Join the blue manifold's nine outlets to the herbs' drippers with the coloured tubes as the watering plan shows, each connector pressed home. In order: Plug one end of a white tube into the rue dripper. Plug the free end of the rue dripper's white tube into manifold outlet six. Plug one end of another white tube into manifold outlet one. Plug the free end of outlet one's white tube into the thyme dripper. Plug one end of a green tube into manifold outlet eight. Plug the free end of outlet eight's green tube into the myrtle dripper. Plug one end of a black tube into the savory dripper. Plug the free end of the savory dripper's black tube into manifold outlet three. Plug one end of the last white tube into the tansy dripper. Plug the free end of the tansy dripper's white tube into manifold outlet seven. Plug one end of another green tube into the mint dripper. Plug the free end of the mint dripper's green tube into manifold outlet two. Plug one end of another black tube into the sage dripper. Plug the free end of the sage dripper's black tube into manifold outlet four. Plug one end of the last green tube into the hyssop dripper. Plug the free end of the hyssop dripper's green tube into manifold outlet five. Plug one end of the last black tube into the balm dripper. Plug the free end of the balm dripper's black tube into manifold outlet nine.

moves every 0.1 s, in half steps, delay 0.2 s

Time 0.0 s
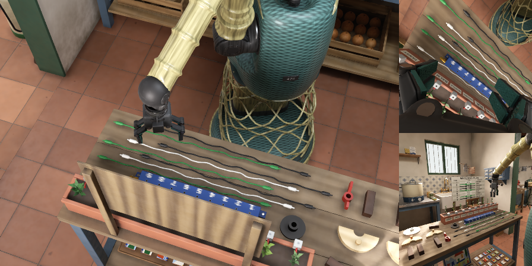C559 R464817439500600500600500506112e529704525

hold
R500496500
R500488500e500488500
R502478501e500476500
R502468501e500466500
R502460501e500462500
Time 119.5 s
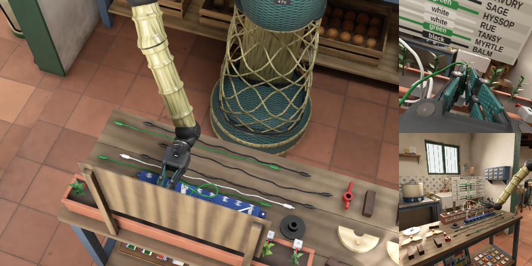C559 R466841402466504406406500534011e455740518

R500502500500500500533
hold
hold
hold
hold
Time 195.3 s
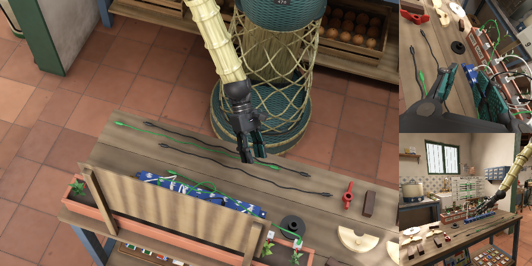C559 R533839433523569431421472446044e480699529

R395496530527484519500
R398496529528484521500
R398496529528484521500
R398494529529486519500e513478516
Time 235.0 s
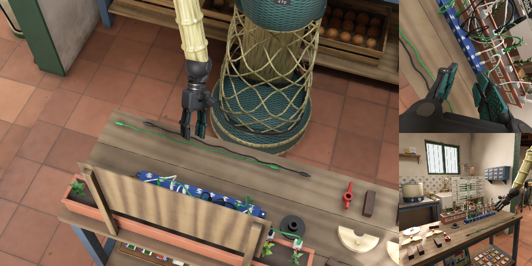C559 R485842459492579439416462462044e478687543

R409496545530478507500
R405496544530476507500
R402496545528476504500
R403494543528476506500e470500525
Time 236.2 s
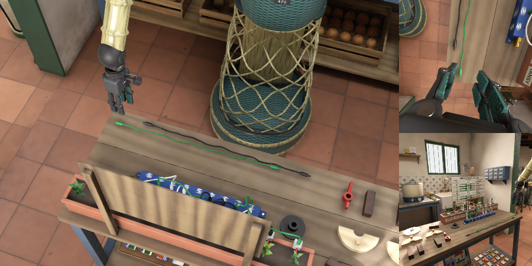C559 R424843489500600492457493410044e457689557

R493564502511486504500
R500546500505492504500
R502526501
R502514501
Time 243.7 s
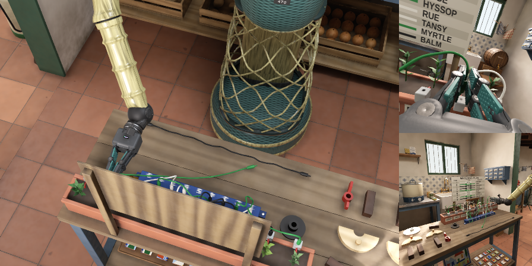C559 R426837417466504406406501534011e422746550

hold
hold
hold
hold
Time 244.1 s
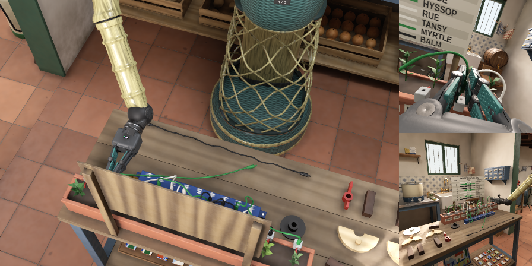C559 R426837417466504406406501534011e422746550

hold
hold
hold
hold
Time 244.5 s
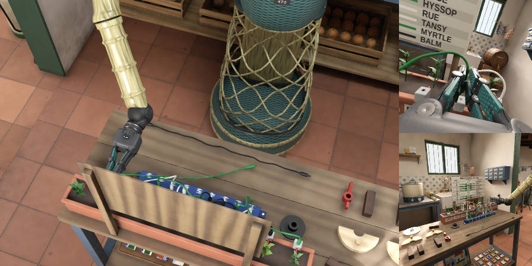C559 R426837417466504406406501534011e422746550

hold
hold
hold
R496504499
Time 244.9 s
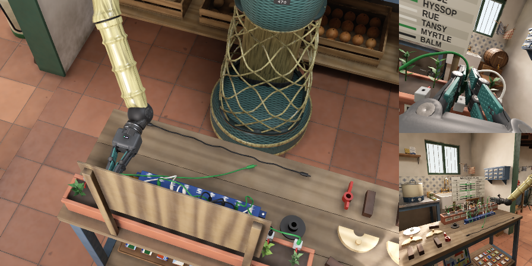C559 R426837417466504406406501534011e422746550

R490508498
R492510499
R497512501
R504514501
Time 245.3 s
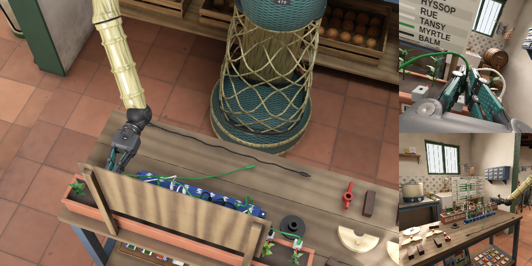C559 R424838417466504406406501534011e421747550

R504514499
R502508501
R502504501
hold
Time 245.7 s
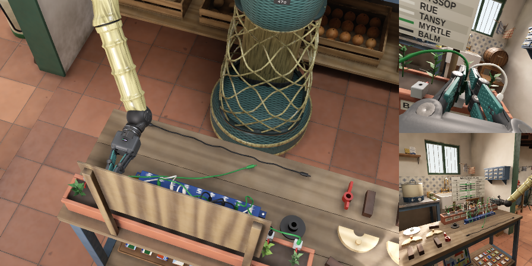C559 R424841417466503406406501534011e421749549

R502502501502500501500
hold
R502504501
R502510501
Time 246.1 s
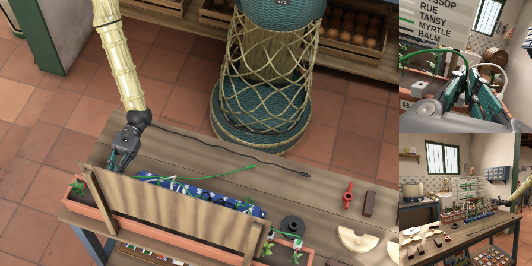C559 R424841417466504406406500534011e422749548

R502516501
R502520501
R502522501
hold
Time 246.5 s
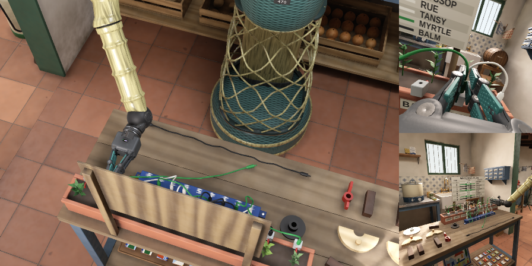C559 R424842417466503406406500534011e422750548

R500514500
R500504500
R500500500
R500498500
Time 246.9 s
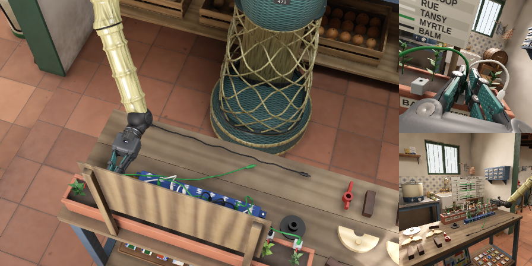C559 R424843417466503406406500534011e422751548

hold
hold
hold
hold
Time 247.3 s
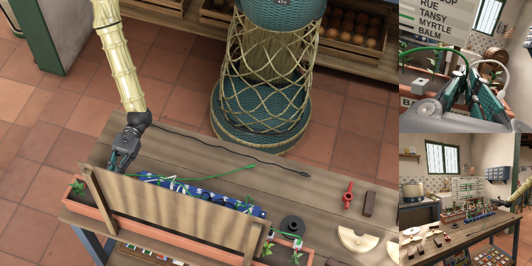C559 R424843417466504406406500534011e421750548

hold
hold
R502498501500500500533
hold
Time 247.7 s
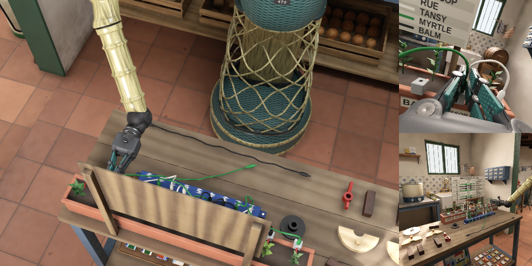C559 R424843417466504406406500534011e421750548

hold
hold
R503500503
R510498521e497492508
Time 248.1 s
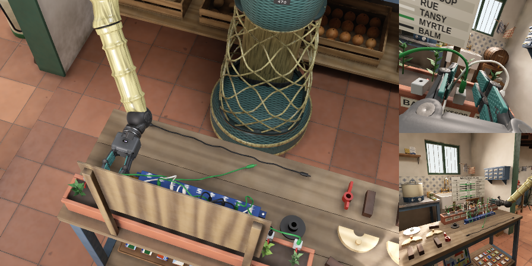C559 R424843417466504406406500534044e421750548

R518496545e490486522
R526496569501502498500e479484539
R533494584505504493500e475480551
R536496594511508487500e477468558
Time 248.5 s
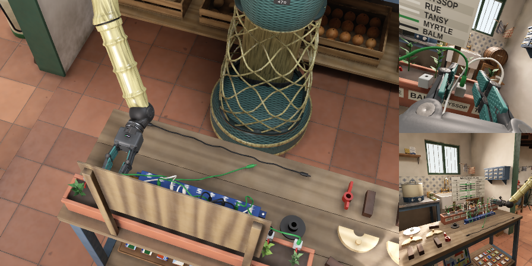C559 R428843426465505406406501535044e419747553

R536496599518512481500e479464563
R538494601521514478500e480462565
R539494602522514476500e482464566
R543492597523514477500e492458557
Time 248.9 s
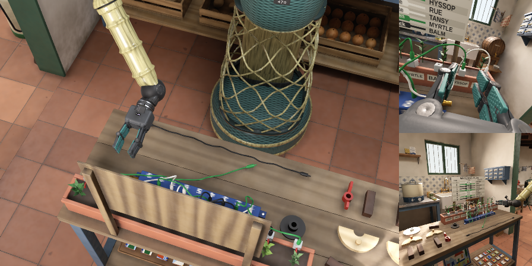C559 R435842448460521411410508542044e414740567

R551492587523516477500e499458542
R572490554523516477500e519454501
R592492517523516477500e543448452
R603496487523516477500e563444421
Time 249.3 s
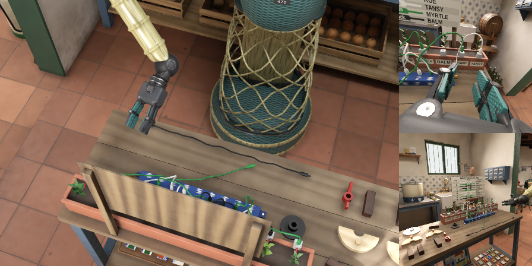C559 R447840466456542421417516554044e414731575

R606496473524516475500e569450417
R605494468524514475500e572454420
R605494468524514475500e572460424
R605496468524514475500e570470432
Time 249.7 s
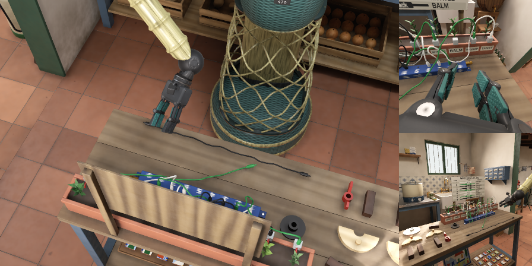C559 R469839462457563435428519566044e428720558

R604496466522514476500e566476437
R603494468522514476500
R603494469522514474500
R603496469522514474500
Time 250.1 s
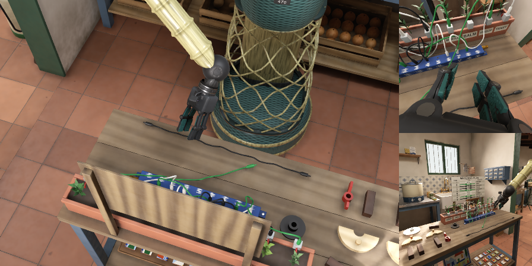C559 R493838454464580452439519577044e443715543

R602496467522514476500
R602496467522514476500
R602494467522514474500
R601496469522514474500
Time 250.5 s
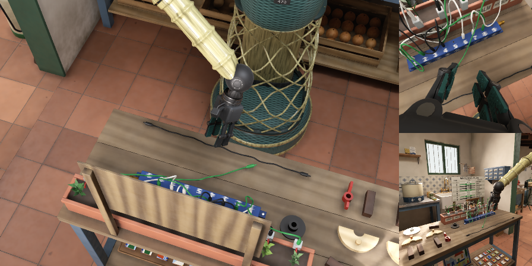C559 R516837448475592470452515587044e455716531

R599504468522514476500
R582530473522514476500
R561560480522514476500
R529578489518512479500
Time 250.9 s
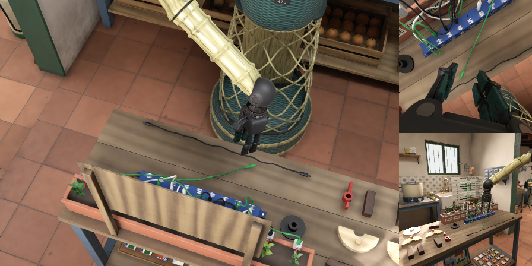C559 R537839441490599489465507593044e464725519

R508578496513508483500
R497560501509506488500
R497540501
R500522500501502498500
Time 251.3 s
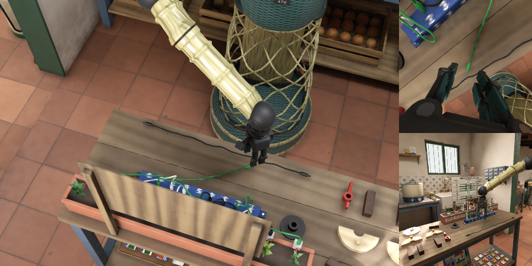C559 R541855440503600501472500596044e463740513

R500512500
R498506499
hold
hold
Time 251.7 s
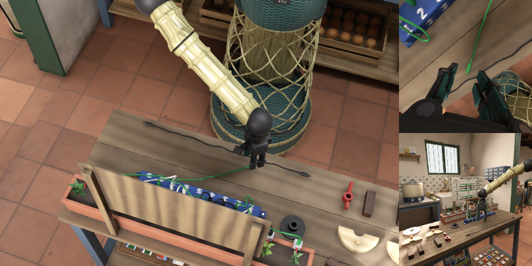C559 R541859440503600501473500596044e463742512

hold
R491516501500500500476
R480536501e485526501
R476548502500502500500
R478548503
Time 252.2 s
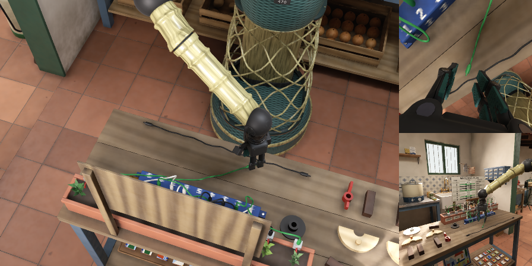C559 R540860440503600501473500596037e463743512

R485540501500502500500
R493532502
R498524499498502499500
R500520500
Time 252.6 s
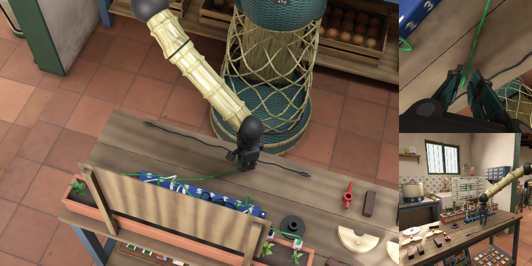C559 R536871440504600501474500597020e460750511

R499512502500500500500
hold
R500502500
hold
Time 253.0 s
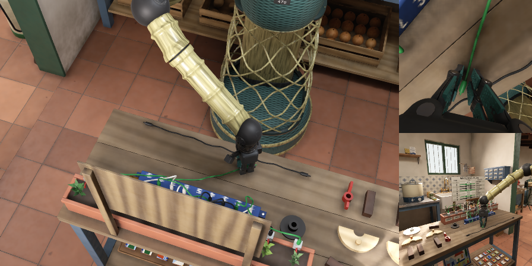C559 R535874440504600501475500597020e461751511

R500502500500500500480
hold
hold
hold
R500498500
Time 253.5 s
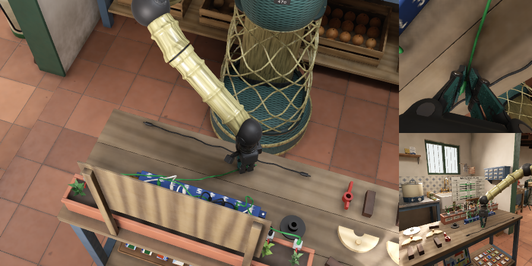C559 R535874440504600501475500597011e461751511

R500476500
R498450499497498501500
R492430504492492505500
R487426506487484512500
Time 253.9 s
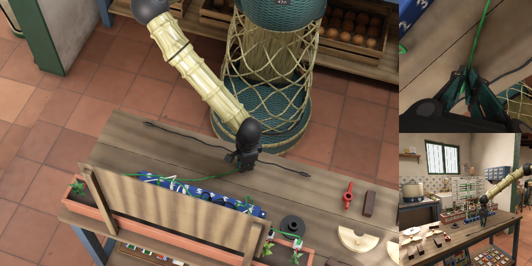C559 R535869440504600500474501597011e460748512

R481438506481478517500
R474456507479476518500
R471466509477476517500
R469472508477476517500
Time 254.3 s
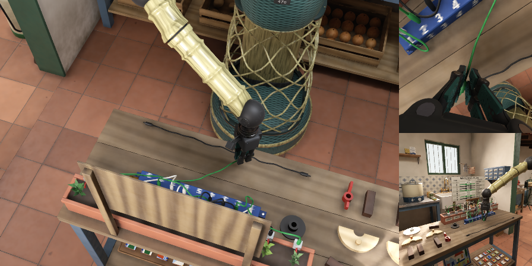C559 R531857441495599488462509592011e459737517

R468478507474478518500
R468482507474480518500
R468484507474480518500e487476523
R468486505474480518500
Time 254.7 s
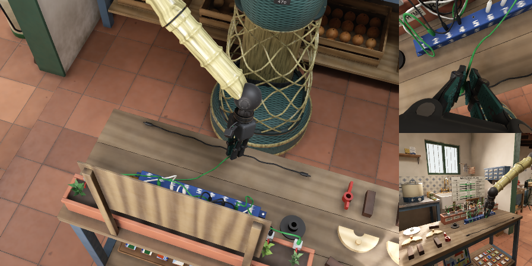C559 R523851443485593466442520579011e457725524

R466492505472482519500
R467494503472484519500
R469496497471486521500
R469498493471486521500
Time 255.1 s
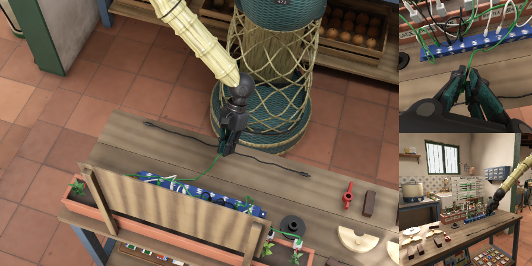C559 R516848444480581445428526565011e453723528

R473502488471488521500
R476504485470490523500
R480504480470492525500
R482506479471492526500
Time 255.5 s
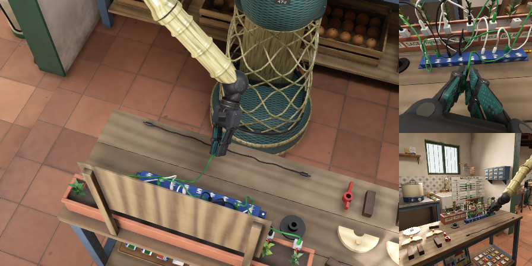C559 R509848441474563427418526552011e451727527

R482508479471494526500
R485508477471494526500
R486508476473494528500e533532461
R487508476474496529500e540528459
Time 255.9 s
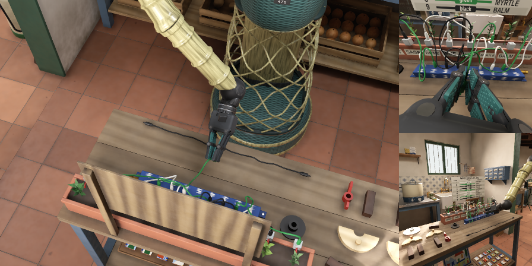C559 R506850437469540414411520542011e454734521

R489508479474498529500e543534458
R487508476474498529500
R480514463477498528500
R472518447483498524500
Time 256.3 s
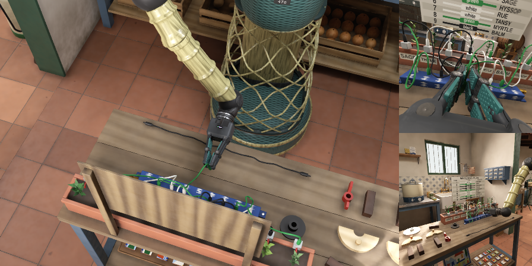C559 R503851431466516407407507536011e463741513

R470518436491498514500e523530479
R471516434e511522487
R481510448500500500500e505516493
R486506467e501510496
